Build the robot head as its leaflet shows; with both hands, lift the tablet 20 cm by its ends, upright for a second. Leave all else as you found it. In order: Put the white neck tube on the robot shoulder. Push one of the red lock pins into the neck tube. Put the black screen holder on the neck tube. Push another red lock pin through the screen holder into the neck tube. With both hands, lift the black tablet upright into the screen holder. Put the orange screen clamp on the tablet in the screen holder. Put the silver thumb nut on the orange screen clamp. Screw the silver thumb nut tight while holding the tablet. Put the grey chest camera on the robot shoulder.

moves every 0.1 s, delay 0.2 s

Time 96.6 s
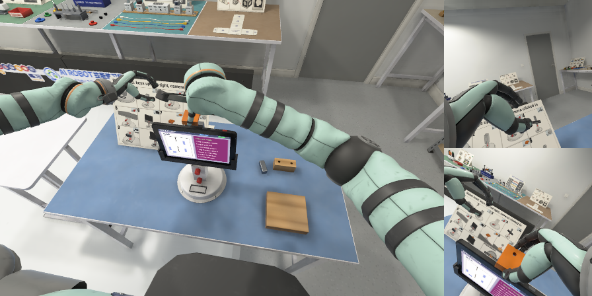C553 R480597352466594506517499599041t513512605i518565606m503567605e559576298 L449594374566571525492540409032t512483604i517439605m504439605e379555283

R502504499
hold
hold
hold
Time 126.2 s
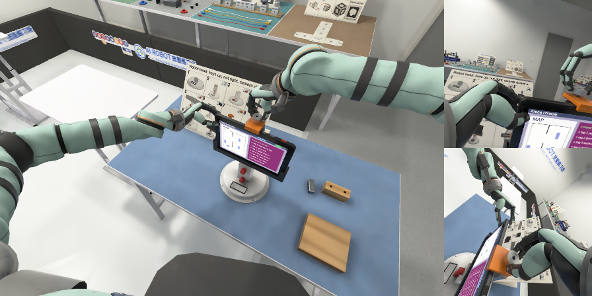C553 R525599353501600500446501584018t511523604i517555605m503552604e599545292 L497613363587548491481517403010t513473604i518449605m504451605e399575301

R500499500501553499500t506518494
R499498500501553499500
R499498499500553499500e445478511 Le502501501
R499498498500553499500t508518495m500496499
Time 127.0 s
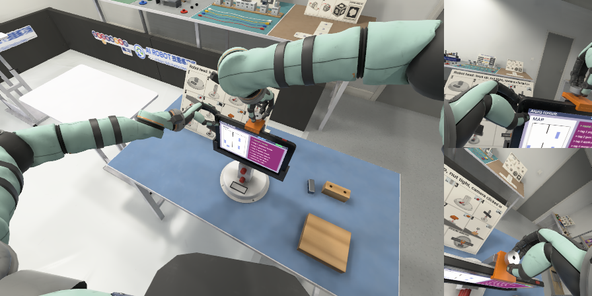C553 R526599353499600500586501550018t511524604i518556605m503553604e564529301 L497613363587548491481517403010t513473604i518449605m504451604e400575301

R501497500501501500500t498499500i501500500m500501500 Li499513495m500503500
R502497499500494500500t499498500i501500500m500502500
R501498499500479500500t500497500i500501500
R501499499500460500500t500496500i500502500m500503500
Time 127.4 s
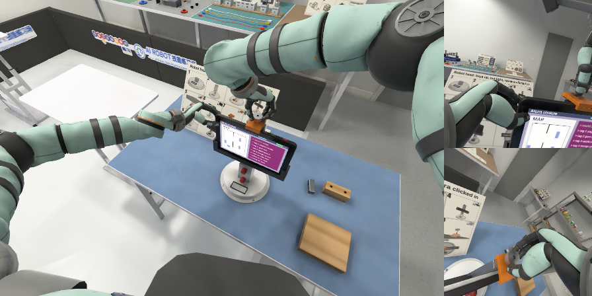C553 R526599353499600501598500521021t510523604i518558605m503555605e553525299 L498613363587548491481517403010t513473604i518449605m504451604e400575301

R501498498500450500500m501502499
R501498498500448500500t500498500
R502499499500448500500i500499499
R502499499500448501500
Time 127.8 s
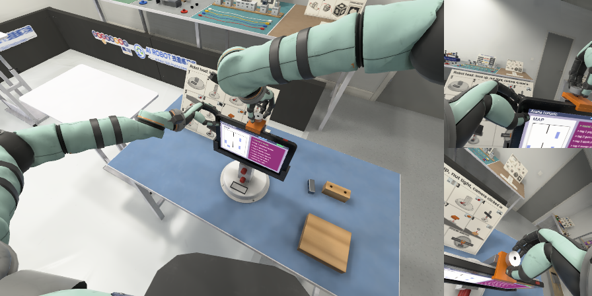C553 R525599353500600500573500568027t510519604i519560605m503558605e566524299 L498613363587548491480517403010t513473604i519449605m503452605e400575301

R501499499500448501500i500499500
R501499499501448501500e541519488
R502499498500449501500t501500500m500501501
R502499499500450501500
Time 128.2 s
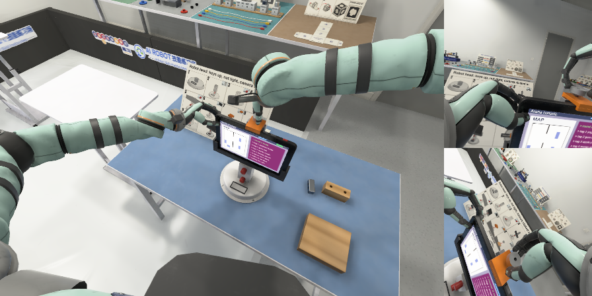C553 R525599353500600499502501600027t510519604i519559605m504558604e588531296 L497613363587548491481517403010t513473604i519449605m503452605e400575301

R502499500500450501500
R502499500500450501500t501500500i499501500
R501499500500450501500t501499500m500501500 Li498514494
R501499499499449501500t502499500
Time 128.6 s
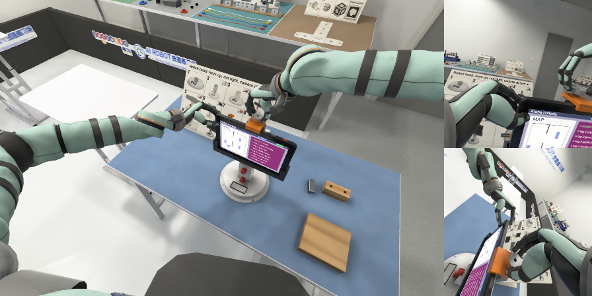C553 R525599352501600500430501572028t510519604i519559605m504559605e598538292 L497613363587548491481517403010t513473604i519449605m503452605e400575301

R501499499499448501500i500501500
R499499499499448501500
R499499498500459500500e456511516
R499499497500481500500
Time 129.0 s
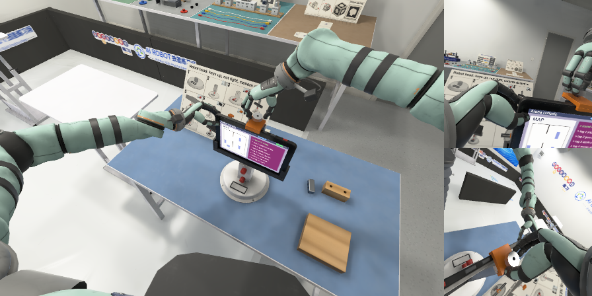C553 R525598353500600501400500502030t512518604i518560605m504560605e591552296 L497613363587548491481517403010t513473604i518449605m503452605e399575301

hold
hold
R502498498
hold
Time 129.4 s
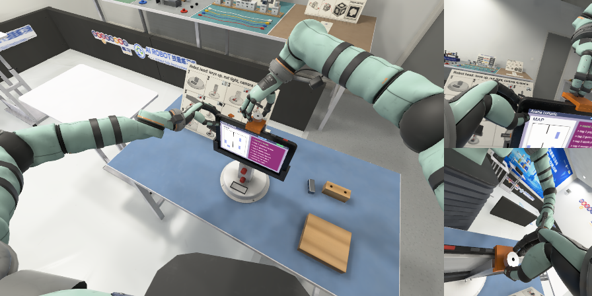C553 R525599352499600501406500465030t512518604i518560605m504560605e582555299 L498613363587548491480517403010t513473604i518449605m503452605e400575301

Rt500502500i500498500m500498500
R501499498500499500500t500504500i500496500m500496500
Rt500504500i500496500m500496500e496505501
R501499498500503500500t500499500i500496500m500496500 Lt499483493m501502500
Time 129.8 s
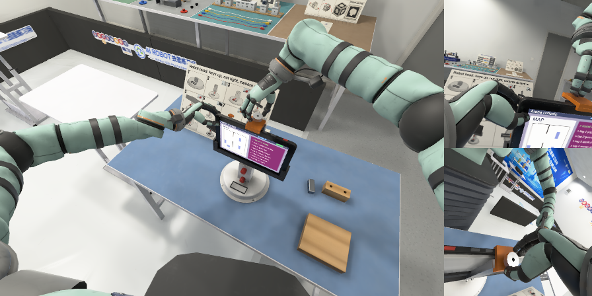C553 R525599353500600501406500465029t512518604i518560605m504559605e581555299 L497613363587548491480517403010t513473604i518449605m503452605e400575301

R501499498500510500500t500501500i500499500m500501500e507507497
R501498498500528500500t501508499i500497499m500499500
R502499499500545500500t502516497i499493498m500497499
R502499498500551500500t502519495i499490497m500495498
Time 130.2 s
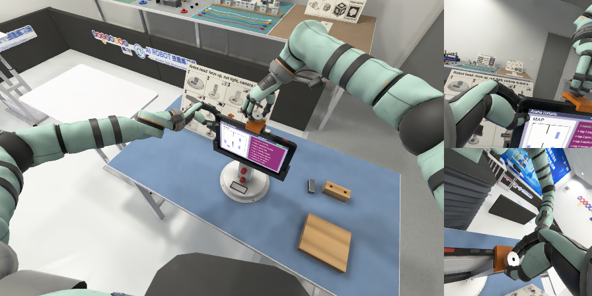C553 R525599352500600500404500471025t512518604i518556605m504556605e583557299 L497613363587548491480517403010t513473604i518449605m504452605e400575301

R501499497500552501500
R500498498501552501500t503518495i500487496m500495499
R500498498501552501500t504518495m500496499
R499499498500553501500
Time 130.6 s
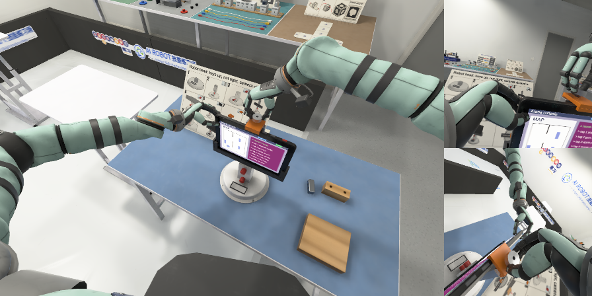C553 R525599353501600500410501543019t511523604i517555605m504554604e598553292 L497613363587549491481517403010t513473604i518449605m504452605e399575301

R499499498500553501500
R500499499501553500500
R500499499501553500500
R500498499500553499500t507518494
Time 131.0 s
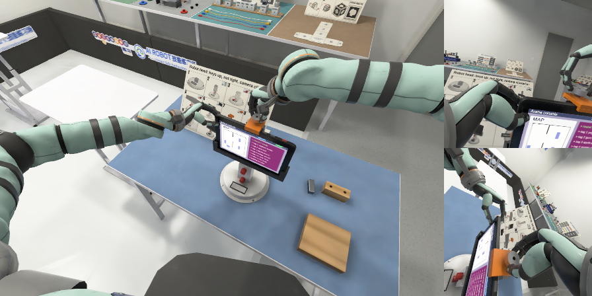C553 R525599352499600499469501595019t510523604i519555605m503553604e597543293 L497613363587548491481517403010t513473604i518449605m504452605e400575301

R499498499500553499500e449478514
R499498499500553499500e444476509
R500498499500553499500
R500498499500553499500
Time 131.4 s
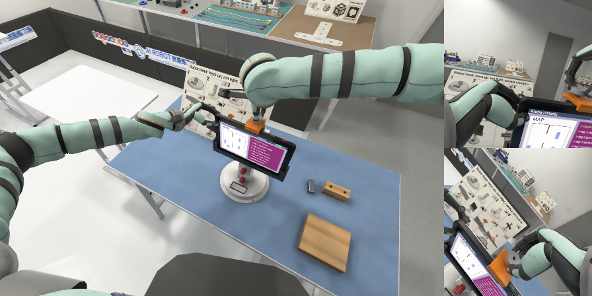C553 R525599353498600500548501588019t510523604i519555605m503554604e580535299 L497613363587549491481517403010t513473604i518449605m504452605e400575301

R500498498499549499500t505513496i499490497m500497499e439486497
R500497499500529499500t501504499i499496499m500499500
Rt499499500i499500500m500501500e483496497
R501497499500498500500t499498500i500501500m500501500
